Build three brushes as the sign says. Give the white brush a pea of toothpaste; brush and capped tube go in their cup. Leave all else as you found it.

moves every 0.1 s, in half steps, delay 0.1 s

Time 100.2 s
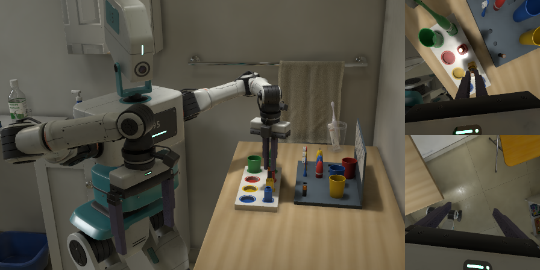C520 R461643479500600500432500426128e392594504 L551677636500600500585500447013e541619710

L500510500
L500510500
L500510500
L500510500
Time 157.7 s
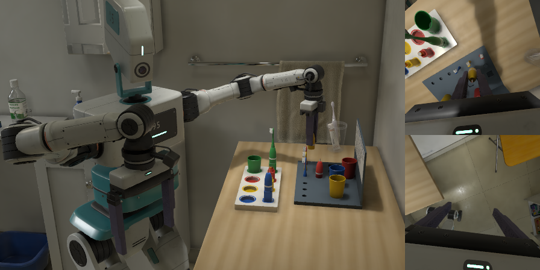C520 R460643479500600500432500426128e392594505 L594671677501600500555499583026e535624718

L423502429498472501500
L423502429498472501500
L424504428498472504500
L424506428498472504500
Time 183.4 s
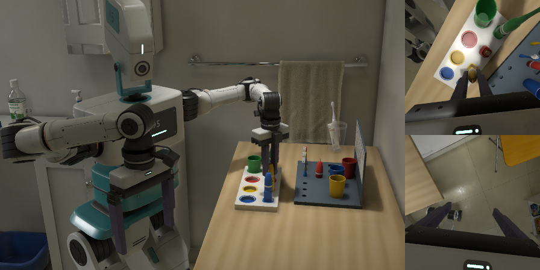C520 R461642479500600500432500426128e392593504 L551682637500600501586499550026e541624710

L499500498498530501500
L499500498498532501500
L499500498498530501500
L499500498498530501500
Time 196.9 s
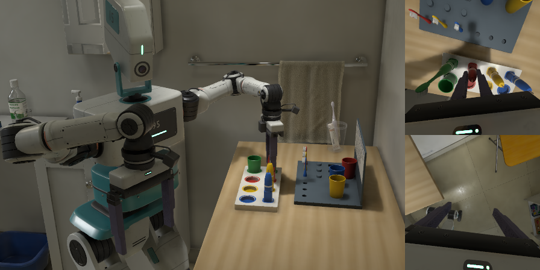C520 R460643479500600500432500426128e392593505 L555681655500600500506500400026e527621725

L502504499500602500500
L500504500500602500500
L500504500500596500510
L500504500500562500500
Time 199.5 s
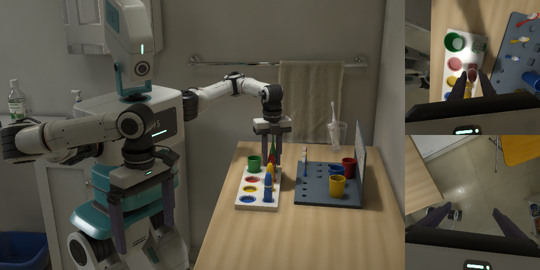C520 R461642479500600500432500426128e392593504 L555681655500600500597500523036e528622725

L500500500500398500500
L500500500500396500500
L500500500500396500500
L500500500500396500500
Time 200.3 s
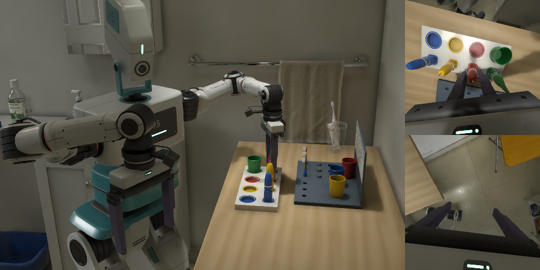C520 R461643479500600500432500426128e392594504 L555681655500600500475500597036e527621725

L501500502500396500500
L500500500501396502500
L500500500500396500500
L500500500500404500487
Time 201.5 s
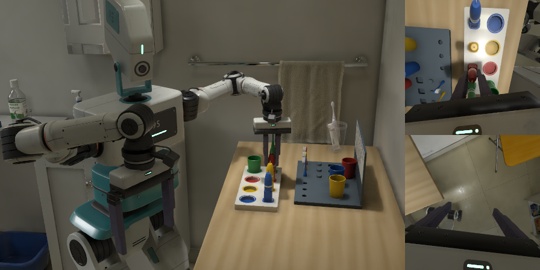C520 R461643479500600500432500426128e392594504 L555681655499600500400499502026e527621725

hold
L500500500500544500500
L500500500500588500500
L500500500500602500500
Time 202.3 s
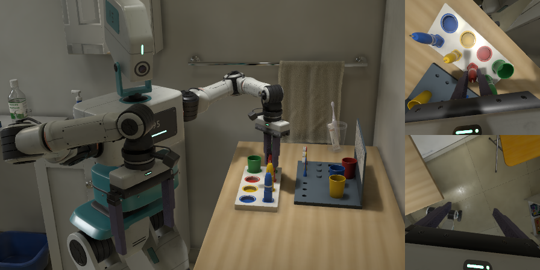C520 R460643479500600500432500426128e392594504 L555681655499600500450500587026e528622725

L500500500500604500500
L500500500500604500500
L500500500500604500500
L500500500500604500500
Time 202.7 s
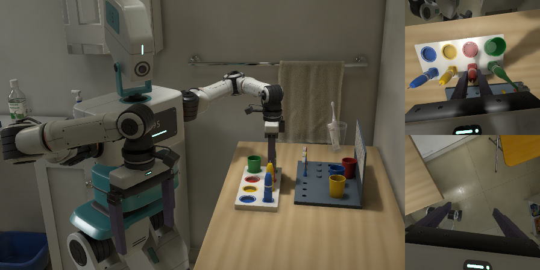C520 R461643479500600500432500426128e392594504 L555681655500600500527500596026e527621725

L500500500500604500500e503506500
L500500500500604500500
L502500499498604501500
L500500500498604501500
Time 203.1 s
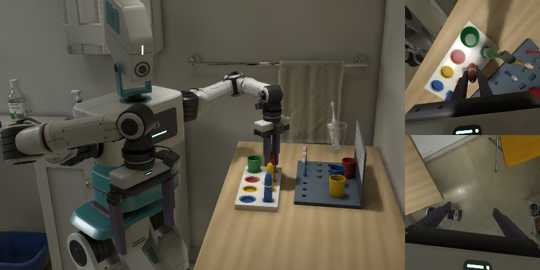C520 R461643479500600500432500426128e392594504 L555682655500600501588500548026e527622725

L500500500499604498500
L499500498500604500500
L500500500500604500500
L500500500500604500500
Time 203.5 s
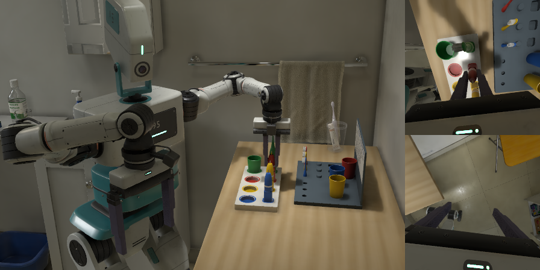C520 R461642479500600500432500426128e392594504 L555682655500600500596500471026e527622725

L500500500500604500500
L500500500500606500500e504506499
L500500500500604500500
L500500500500604500500
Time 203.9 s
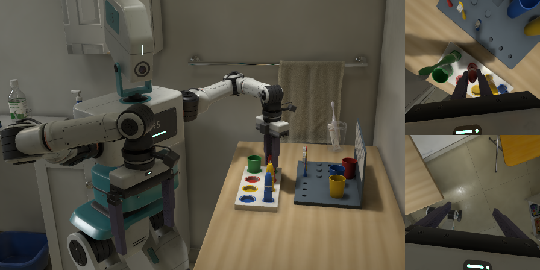C520 R461643479500600500432500426128e392594504 L555682655500600500545500411026e527622725

L500500500500604500500
L500500500500604500500
L500500500500604500500
L500500500500604500500
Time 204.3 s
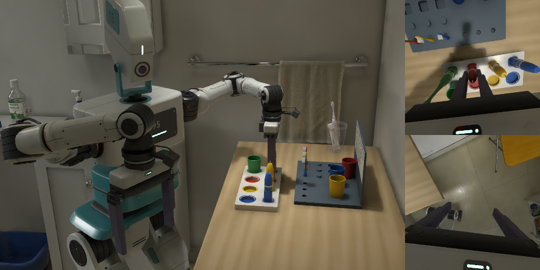C520 R461643479500600500432500426128e392594504 L555682655500600500468500405026e527622725

L500500500500598500510
L500500500500564500500
L500500500500526500500
L500500500500508500500
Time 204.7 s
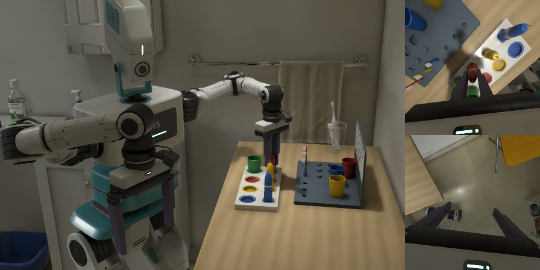C520 R461643479500600500432500426128e392594504 L555682655500600500421500439032e527622725

hold
hold
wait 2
L500500500500456500500
L500500500500410500500
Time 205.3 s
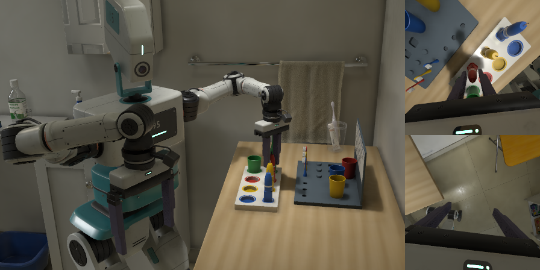C520 R461643479500600500432500426128e392594504 L555682655500600500420500440036e527622725

L500500500500396500500e503506500
L500500500500396500500
L500500500500396500500
L499500498500396500500
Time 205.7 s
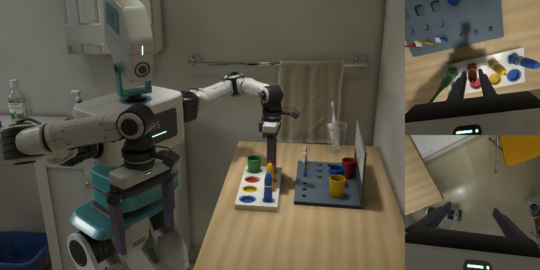C520 R460643479500600500432500426128e392594504 L555682655500600500481500402036e527622725

L500500500500396500500
L500500500500396500500
L500500500500396500500
L500500500500396500500
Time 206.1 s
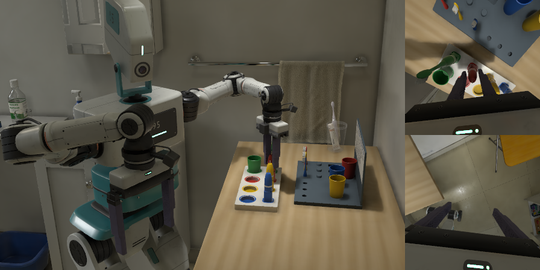C520 R461642479500600500432500426128e392594504 L555682655500600500557500418036e527622725

L500500500500396500500
L500500500500396500500
Re499500498 L500500500500396500500e498506501
L500500500500396500500
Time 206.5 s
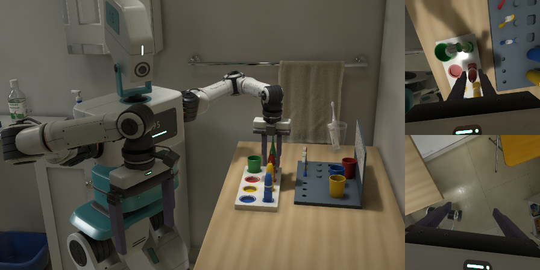C520 R461643479500600500432500426128e392594504 L555682655500600500599500483036e527621725

L502500499499396498500
L500500500500396500500
L500498500500396500500
L500500500500396500500
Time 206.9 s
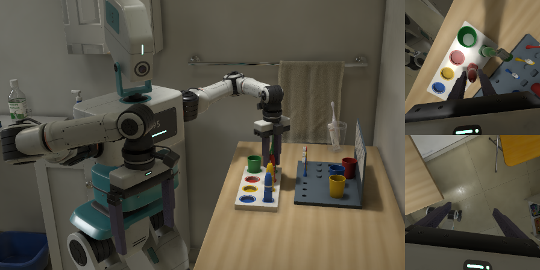C520 R460643479500600500432500426128e392594504 L555682655500600500581500559036e527622725

L500502500500396500500
L500500500500396500500
L500500500500396500500
L500500500500396500500e503504500
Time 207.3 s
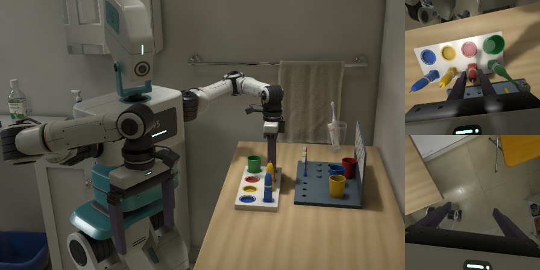C520 R461643479500600500432500426128e392594504 L555682655500600500514500599036e527621725

L500500500500396500500
L500500500500396500500
L498500501501396502500
L500500500501396502500
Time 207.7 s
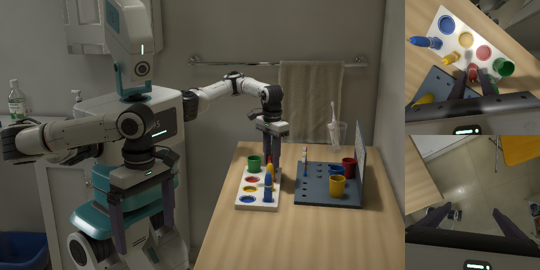C520 R461642479500600500432500426128e392594504 L555682655500600500439500579036e527622725

L500500500500396500500
L500500500500402500486
L500500500500436500500
L500500500500474500500
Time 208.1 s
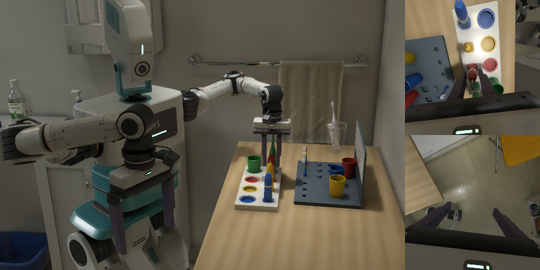C520 R460643479500600500432500426128e392594504 L555682655500600500401500513036e527621725

L500500500
L500500500500498500500
hold
L500500500500500500495
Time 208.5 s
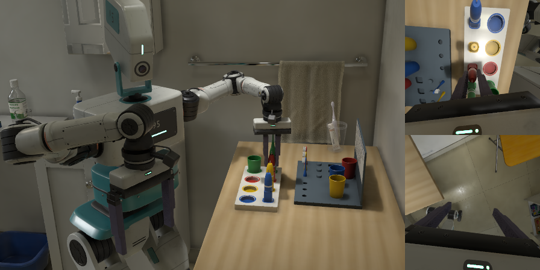C520 R461643479500600500432500426128e392594504 L555682655500600500400500501027e527621725

hold
hold
L500500500500544500500
L500500500500590500500e503506500
L500500500500604500500
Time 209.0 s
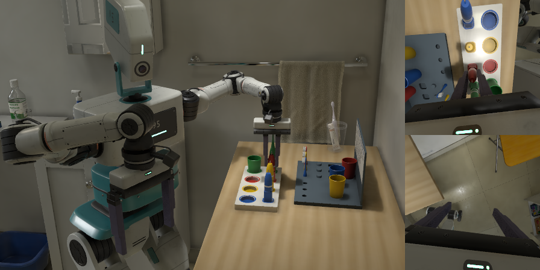C520 R461643479500600500432500426128e392594504 L555682655500600500403500524026e527621725

L500500500500598500500
L500500500500574500500
L500500500500548500500
L500500500500538500500
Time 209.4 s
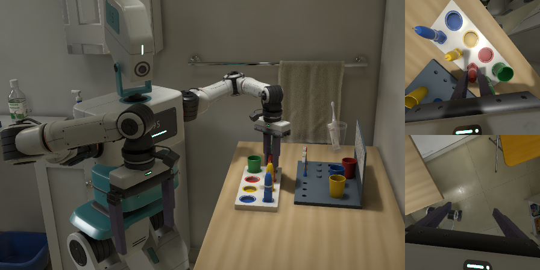C520 R461642479500600500432500426128e392594504 L555682655499600500437500578026e527622725

L500500500500534500500
L500500500500534500500
L500500500500540500500
L500500500500564500500
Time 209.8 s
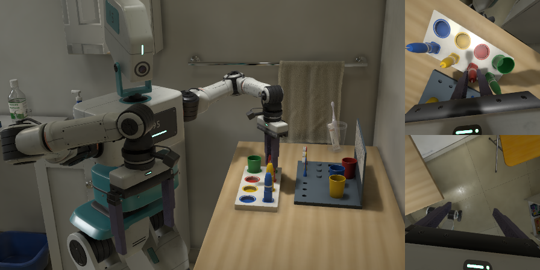C520 R461642479500600500432500426128e392594504 L555682655499600500461500592026e527622725

L500500500499584498500
L500500500499572498500
L500500500500548500500
L500500500500536500500
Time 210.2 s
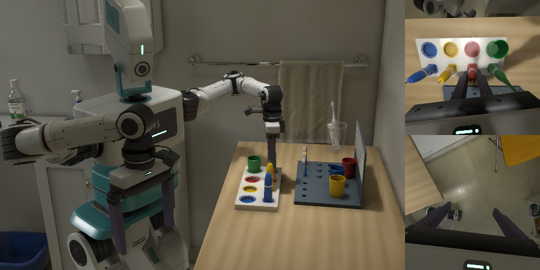C520 R461642479500600500432500426128e392594504 L555682655500600500512500599026e527621725

L500500500500534500500
L500500500500534500500
L500500500500538500500e503506500
L500500500500564500500
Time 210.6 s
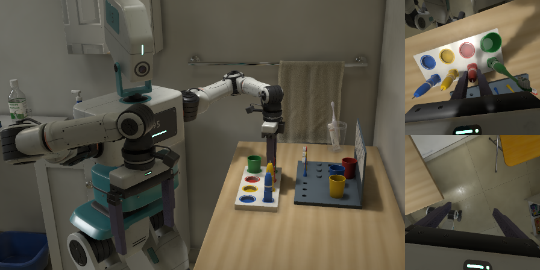C520 R461643479500600500432500426128e392594504 L555682655500600500538500592026e527621725

L500500500500590500500
L500500500500602500500
L500500500500604500500
L500500500500604500500
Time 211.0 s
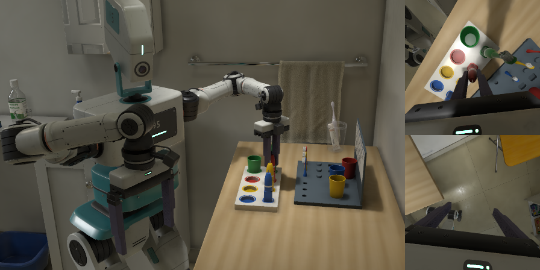C520 R461643479500600500432500426128e392594504 L555682655500600500588500548026e527622725

L500500500500604500500
L500500500500604500500
L500500500500604500500
L500500500500604500500e503506500
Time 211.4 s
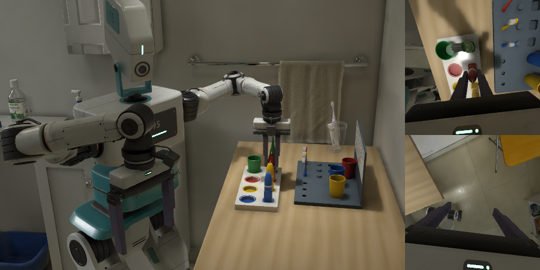C520 R461643479500600500432500426128e392594504 L555682655500600500596500471026e527621725

L500500500500604500500
L500500500500604500500
L500500500500600500500
L500500500500574500500
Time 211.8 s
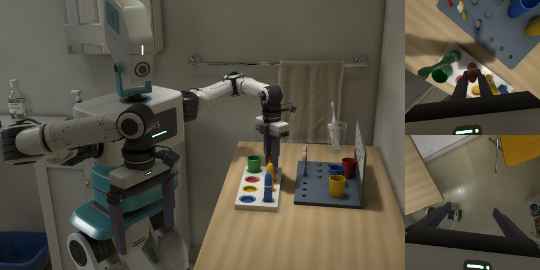C520 R461642479500600500432500426128e392594504 L555682655500600500546500411026e527622725

L500500500500548500500
L500500500500538500500
L500500500500534500500
L500500500500534500500
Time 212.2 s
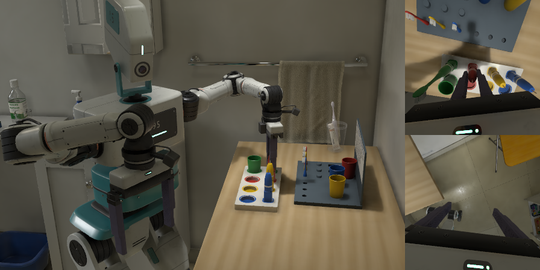C520 R461642479500600500432500426128e392594504 L555682655500600500509500400026e527622725

L500500500500538500500
L500500500500564500500
L500500500500590500500
L500500500500600500500
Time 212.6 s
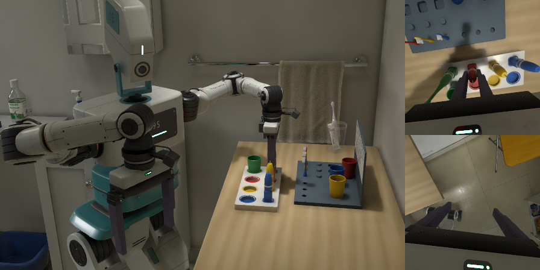C520 R461643479500600500432500426128e392594504 L555682655500600500468500405026e527622725

L500500500500596500510
L500500500500562500500
L500500500500524500500
hold
